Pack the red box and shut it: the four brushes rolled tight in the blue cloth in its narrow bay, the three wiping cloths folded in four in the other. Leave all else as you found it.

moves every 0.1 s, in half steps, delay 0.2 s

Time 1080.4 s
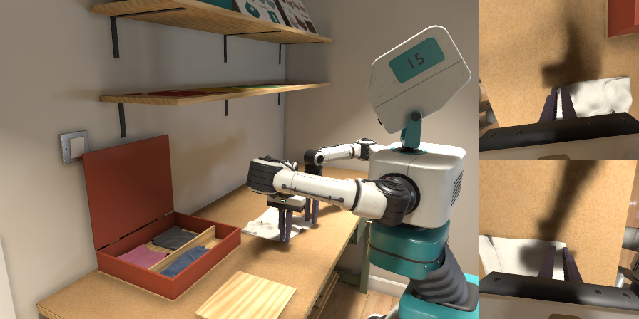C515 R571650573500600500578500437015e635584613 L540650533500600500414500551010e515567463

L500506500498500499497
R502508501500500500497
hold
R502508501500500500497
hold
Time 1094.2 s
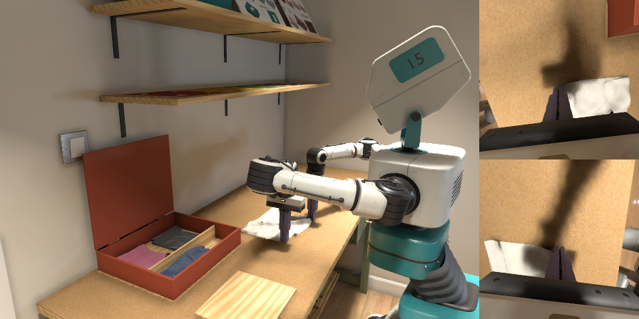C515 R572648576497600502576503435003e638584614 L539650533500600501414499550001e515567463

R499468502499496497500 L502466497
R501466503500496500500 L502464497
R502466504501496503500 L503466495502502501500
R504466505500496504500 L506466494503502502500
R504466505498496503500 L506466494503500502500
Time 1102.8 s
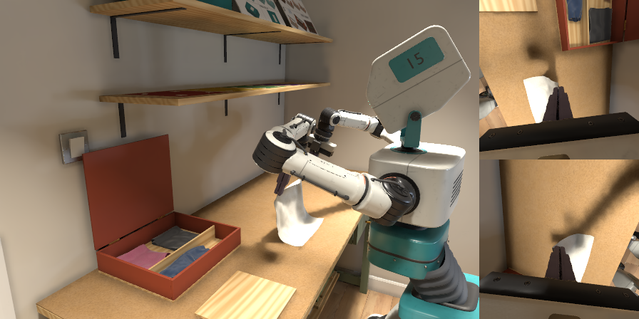C515 R564608586466594509581534453002e651560615 L532606534475594525419466547001e520548449

R477520514504500505500 L478522512502500504500
R478520512504500505500 L478520512502500504500
R477520514502500504500e496504500 L478520512502500504500e499504502
R477518514502500504500 L479520510502500504500
R482514510502500504500 L485516509502500504500
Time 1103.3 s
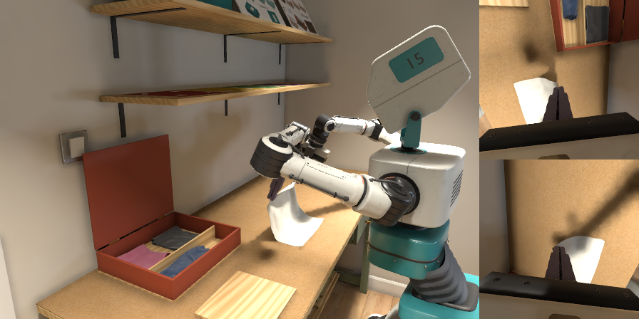C515 R557613589463592512580538454002e649563615 L526611538472592527420462546001e518551450

R489510507 L489510507
R494506506501500503500 L493506503501500503500
L497502501
hold
hold
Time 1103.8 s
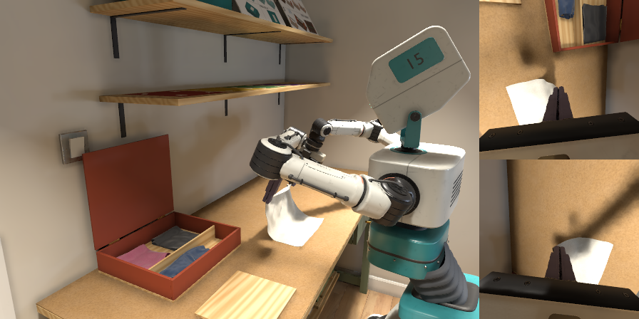C515 R554616592461591512579541455002e647565615 L523615540469591528421459546001e518552451

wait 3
R503506499498502499500 L503506499
R507512497499502497500 L507512497499500497500
R512518496498500496500 L509520496498500496500
R515522495498500496500 L510522495498500496500
R518520495498502496500 L516522494498500496500
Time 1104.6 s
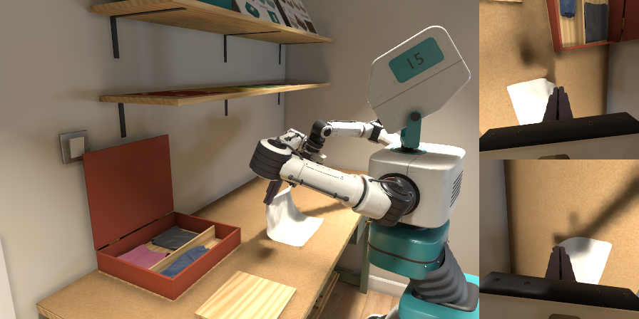C515 R555618591462592512579539454002e648565615 L524616539470591527421460546001e518553451

R521516490 L519518488498500496500
R523514486499500497500 L520516487498500496500
R523512486499500497500 L522514488
R522512488498500496500 L522512488499500497500
R522512488 L523512486
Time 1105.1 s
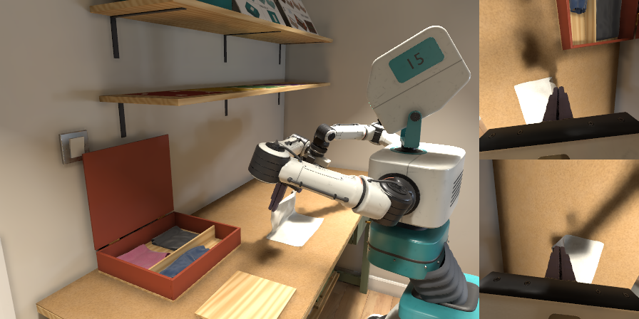C515 R560623588464593511580536453002e650567616 L529622537473593526419464547001e517555451

R522512488499500497500 L523514486497500498500
R522512488499500497500 L522516488
R522516488 L520518487498500499500
R521518490 L519518488
R519518488499500497500 L519518488499500497500e500500500
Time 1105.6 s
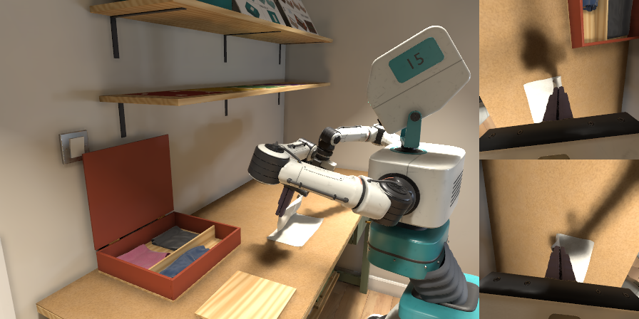C515 R566626585466594510581534452002e652569617 L535626533475594525419466547001e517556451

R521516490 L519518488
R521516490 L519518488
R521518490498500499500 L519518488
R519520488 L518520490498500499500
R518520490 L518520490
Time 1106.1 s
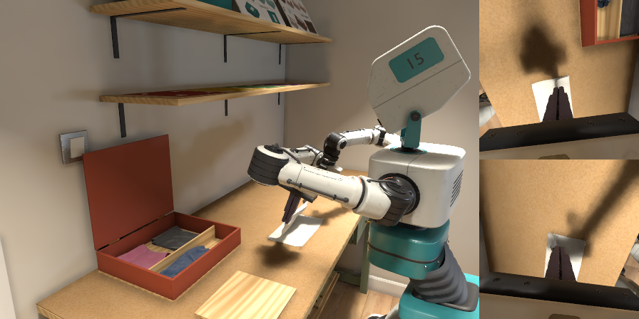C515 R571631582467594509581533452002e655570618 L540631530476594524418467547001e516557451

R517520492499500497500e504502500 L516522489
R515520491e506500502 L515522491498500499500
R516520489 L515522491
R518522490 L515522491499500497500
R515522491498500499500 L513524491
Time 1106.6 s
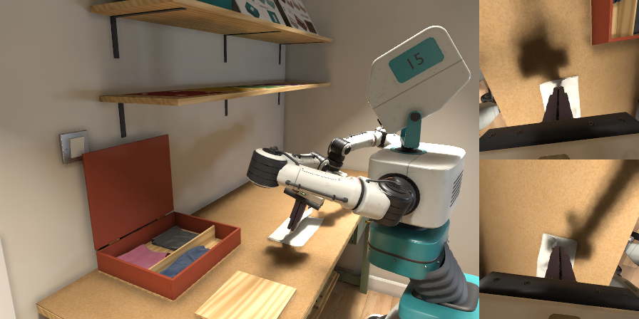C515 R576637579469595509582532452002e657572618 L545636528477594523418468548001e516559453

R511524493 L513526491
R513524494 L510526495
R513524494 L510524495
R508520495 L508520495
R505514496 L505514496e502500508
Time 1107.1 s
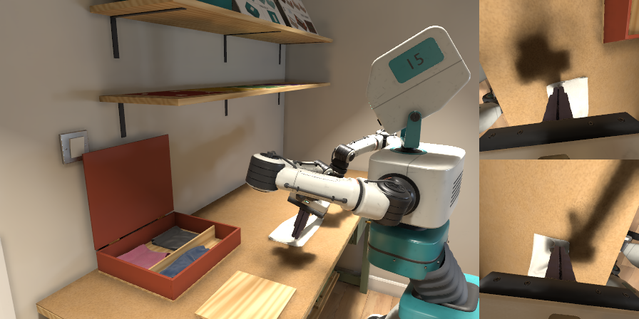C515 R580643577469595508582531452002e659575619 L548643526478595523418469548001e515562454

R504508498 L501508498
hold
hold
hold
R496494502 L497494501
R492488505 L494488501
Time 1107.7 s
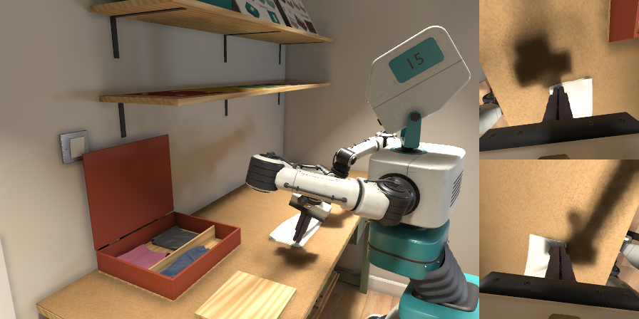C515 R581646576469595508582531451002e659577619 L549646525478595523418469548001e515563456

R489482507 L491480504
R486478510501498498500 L489476507
R484474511 L489474507499500502500
R482474510 L487474506
R481476512502500501500 L486474508
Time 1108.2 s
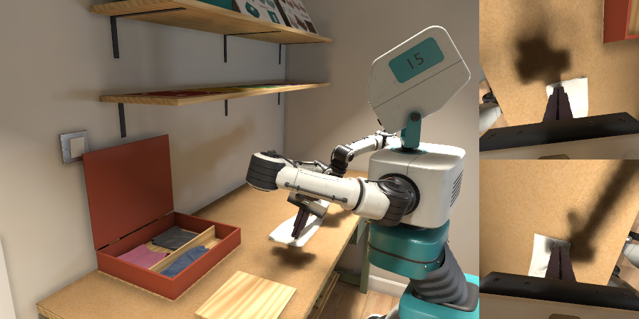C515 R579642578469595508582531452002e658575619 L547642526478595523418469548001e515561454

R481480512 L483478508
R481480512 L483478508
R480478513501500503500 L482476510501500503500
R480478513 L482476510
R478480512502500501500 L482478510
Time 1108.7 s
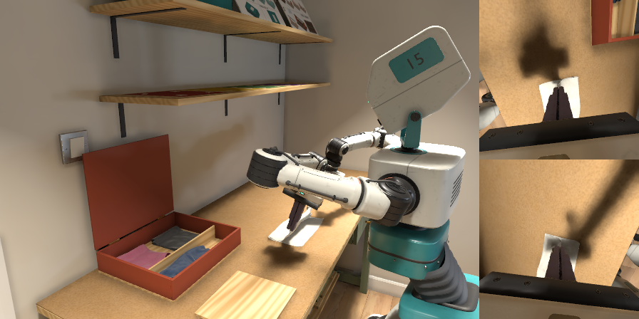C515 R574636581469595508582531453002e656572618 L543635528478595523418469548001e516559452

R477482514502500501500 L482482510
R476484516 L478482512501500503500
R476488516501500503500e490488496 L478484512502500504500
R474488514502500504500 L478484512
R474488514 L477486514
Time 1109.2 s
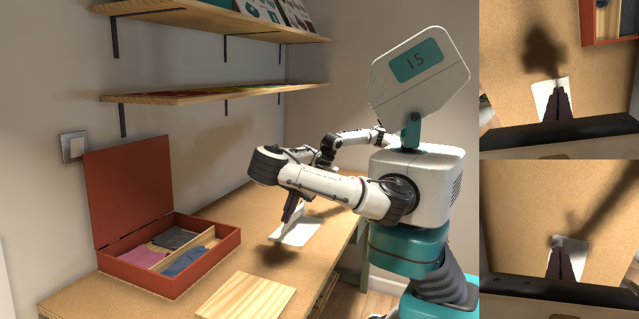C515 R567630584468594509582532453002e653571618 L538629531476594523419467548001e516557451

R474488514 L475486513501500503500
R473488516502502501500 L478486512
R476488516502502504500 L478484512502500504500e504490500
R481490512 L482488510
R486494508 L486492508
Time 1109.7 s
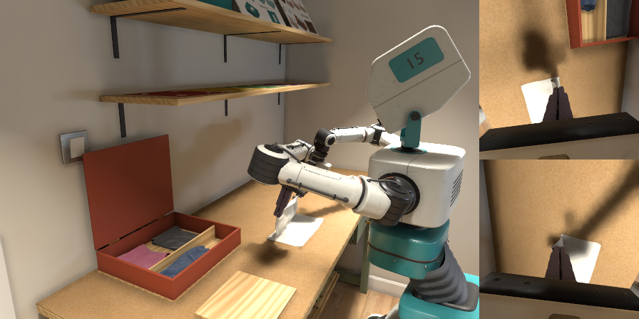C515 R560627588466594510581534453002e649569617 L532625535474593525419465548001e516556451

R492498505
hold
hold
hold
hold
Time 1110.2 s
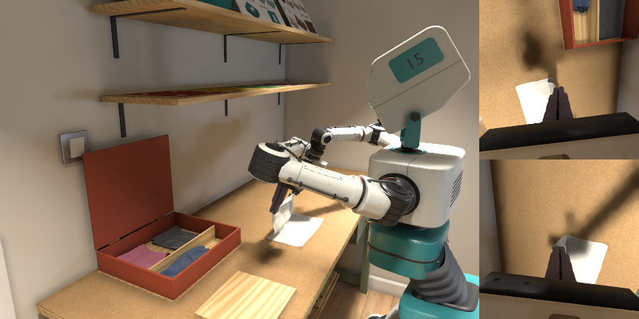C515 R557626590465593511581536453002e648568616 L529624537473593525420464547001e517555451

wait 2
R506500499 L504502498
R510502495 L509504494
R515504491 L516506489498498499500
R521506490 L522508488
R524506489499498497500 L523508486499500497500
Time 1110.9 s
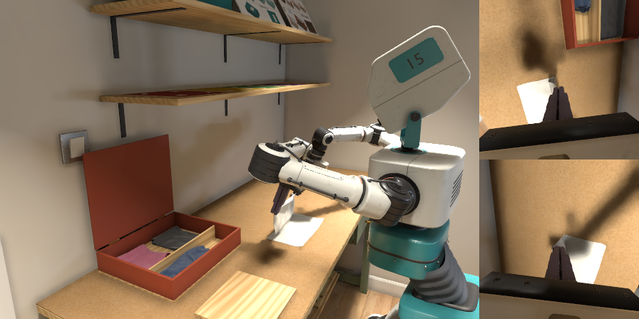C515 R559626589465593511581536453002e649569616 L530624536473593525419464547001e517555451

R525508487 L523508486
R523508486 L520512487
R522510488 L519516488498500499500
R521512490498500499500 L519518488
R518514490 L519518488498500499500
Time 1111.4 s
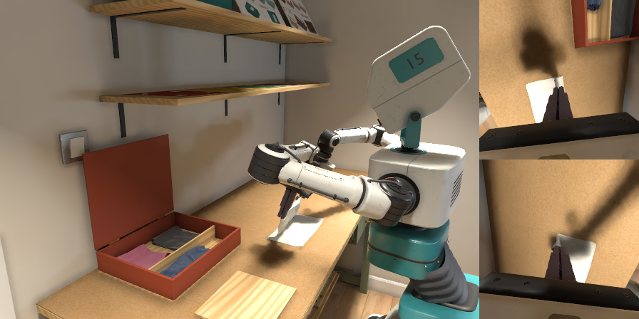C515 R565628586466593510581535454002e652569617 L536627532475593525419465547001e517556450

R518516490499500497500 L518518490
R518518490 L518520490499500497500
R518518490 L516520489
R518518490498500499500 L516520489498500499500
R515518491e506500502 L515522491498500499500e500500507
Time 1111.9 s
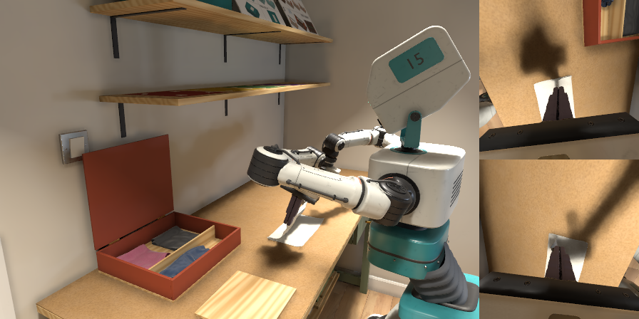C515 R570632583467594509582533453002e655571618 L541632530476594524418467547001e516557452

R514520492499500497500 L514524492
R514522492 L513522491498500499500
R514524492 L513522491
R513522494498500499500 L514524492
R511522493 L513524491
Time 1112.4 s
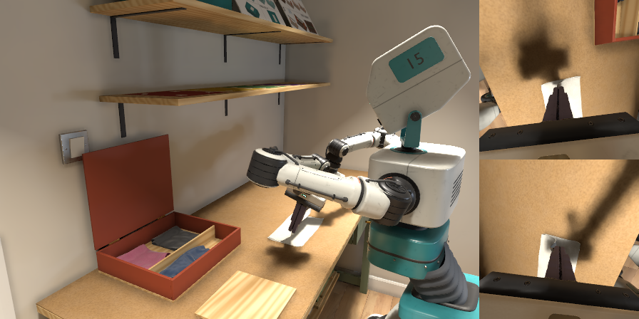C515 R574638580468594509582532453002e656573618 L545638527477595523418468547001e516559453

R510524495 L509524494
R509524496 L508524495
R508518495 L508520495
R505514496 L505514496
hold
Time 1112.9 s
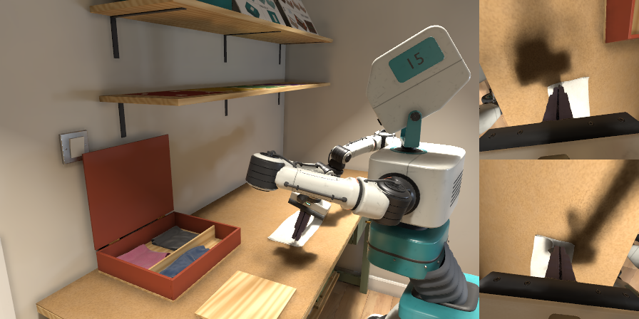C515 R577644579469595508582531453002e658576619 L548645526477595523418469547001e515562456

R502502501 L500502500
hold
hold
R503500499500500500510 L505500496499500497517
R505500496501502498519 L510496492499500497521
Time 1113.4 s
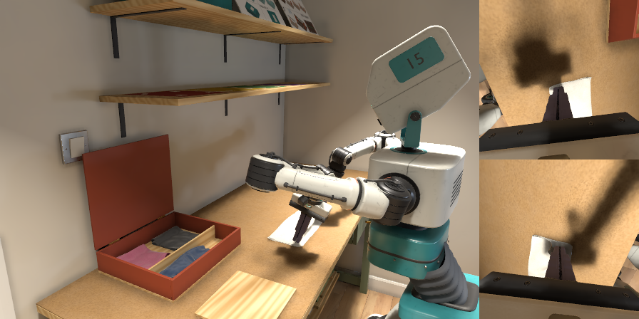C515 R577646579469595508582531453002e658577619 L549646525477595523418469547001e515563456

R508496495 L513486491498500496500
R510492495500500500513 L513474491498500496518
R510490495498500499500 L509468494496500495500
R510488495 L505466496495500492503
R508488495499500497500 L501472498495494492500
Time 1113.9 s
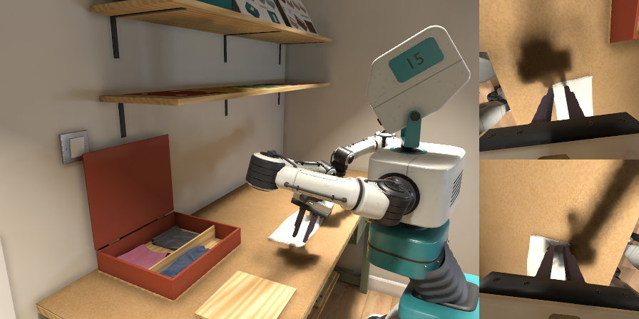C515 R579645578469595508582531452023e658576619 L552642523480596522417472548027e515562455

R507486497498500496503 L500478500495486492500
R504484498498500496500 L496488502496478491500e505488503
R503484499498500496500 L491492506496472491504
R504486498 L491494506495468490500
R506486499498500496504 L491494506494468491500
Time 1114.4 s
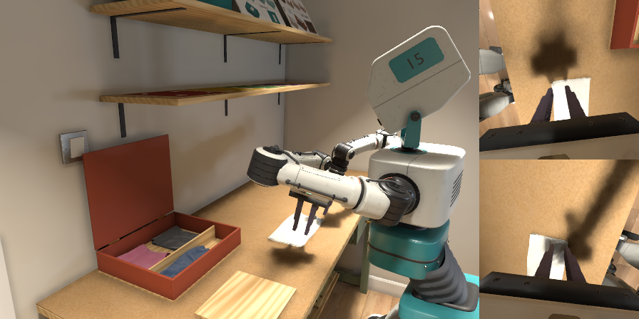C515 R581641577472596507583528451026e659574619 L551636523486598516410480538035e516558453

R506484499498500496500 L491494506495470492500
R504484498498500496503 L491492506496470491503
R500486500 L491492506496468491500
R494486501500500496504 L491494506494468491500
R494486501 L491494506494470491500
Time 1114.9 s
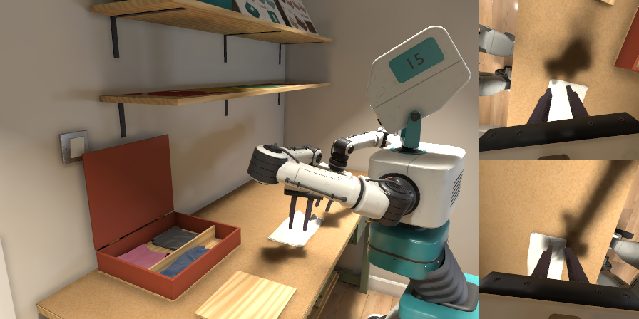C515 R582637576475597505584524451033e659572619 L549634525491599508401490510037e516558456

R494486501500500496504 L491494506496470491504
R496484502 L491494506496470491500
R494484501499500497503e490486496 L491494506495470492500
R496486502499502497500e492482495 L491498506497468493500
R496488502500502496504e490488496 L492502505499468497500e503494502
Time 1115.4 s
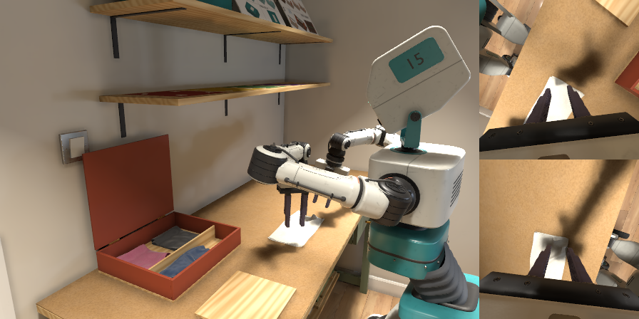C515 R581632577478598505585521451044e656569618 L546632527499600501402499478041e516558458

R494486501500500496500 L491504506500468500500
R494484501499500497504 L492502509500468500503
R494486501499500497500 L491506506500468500500
R493488500500500496505 L491506506500468500504
R491488499500500496500 L491506506500468500500
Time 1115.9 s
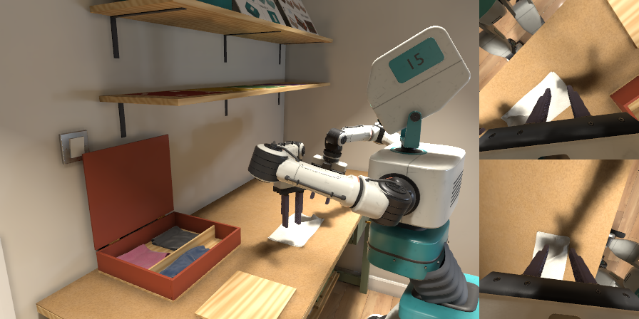C515 R580629577482598505585518450052e654567617 L544633529501600500412500452041e517557459

R490488501502500497505 L491506506500468500500
R490488501502500497500 L491506506500468500500
R488490500502502497505 L491504506500468500503e502494501
R489490498502502497500 L491504506500468500500e502492501
R491490499502500497500 L491504506502468501500
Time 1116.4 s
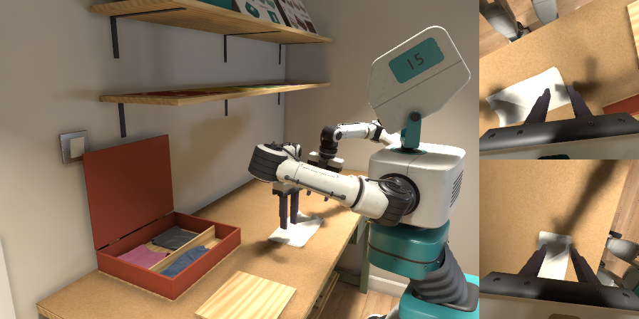C515 R577625577485599506585516450068e649565616 L542635530501600500431500428049e517558460

R493490500502500497500 L492506505502474501500
R493494500 L495504504500482500500
R496496500
R500498500500500500503 L500500500500498500500
hold
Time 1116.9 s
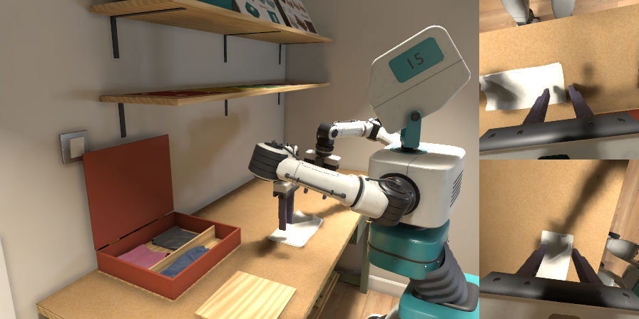C515 R575623577488599507585514450067e645563614 L540636532500600501450501414048e517557460

hold
hold
hold
hold
hold
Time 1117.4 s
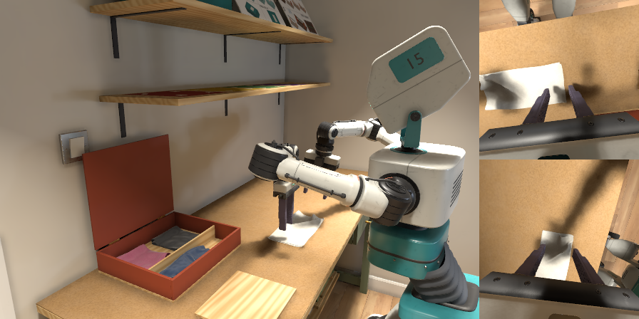C515 R575623577488599507585514450070e645563614 L540636532500600501450501413048e517557460

R504498505 L500504500
R511492512 L500510500
R517486518 L502516501
R521482523501500503500 L502518501
R523482527 L500520500501500498500
R523482527 L500520500
R524482525 L500520500503500499500
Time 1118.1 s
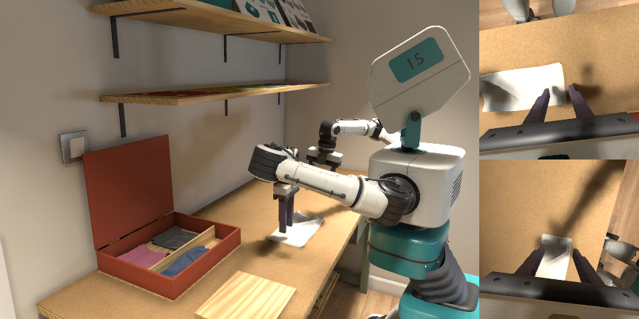C515 R578620581487599508585515450070e650562615 L540639532500600501450501413048e517558461

R523480527502500501500 L502518501
R523480527 L502518501
R524482525 L500520500
R524482525500500500500 L500522500
R522482526502500501500 L502520501501500498500
